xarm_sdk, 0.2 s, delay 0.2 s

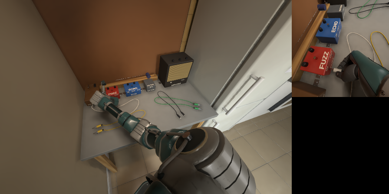R 679 -270 44, 69 -3 -72, -48 -77 -42, 1, tips 15 36 125, 16 58 126, 6 45 63, -10 43 56, -22 42 51. Base. Head -46 47. Camera 109 -60 684, 47 -49 -74, -72 -69 0
arm.set_servo_cartesian([679.2, -269.6, 44.4, -149.8, -33.1, -49.4])
arm.set_gripper_position(6)
arm.move_thumb(14.6, 35.9, 125.1)
arm.move_index(15.8, 58.1, 126.4)
arm.move_middle(6.1, 45.2, 62.8)
arm.move_ring(-10.1, 42.6, 55.9)
arm.move_little(-21.8, 41.8, 51.0)
base.move(0.0, 0.0, 0.0)
head.move(-46.1, 47.2)

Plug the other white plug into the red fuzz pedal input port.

arm.set_servo_cartesian([687.8, -274.5, 45.1, -149.8, -33.0, -49.4])
arm.set_gripper_position(0)
arm.move_thumb(18.0, 59.3, 115.9)
arm.move_index(20.6, 34.9, 116.3)
arm.move_middle(6.1, 44.7, 62.8)
arm.move_ring(-10.5, 42.7, 55.8)
arm.move_little(-21.2, 40.9, 51.6)
base.move(0.2, -0.1, 0.0)
